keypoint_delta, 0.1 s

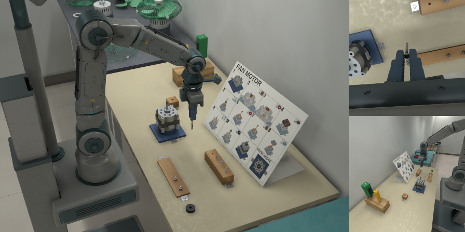R 57 928 1273, 1 100 0, 24 0 -97, 8. Base. Camera 1112, -1 59 81, 100 1 0

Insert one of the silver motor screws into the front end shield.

R457492536501499492498499507 B500500500
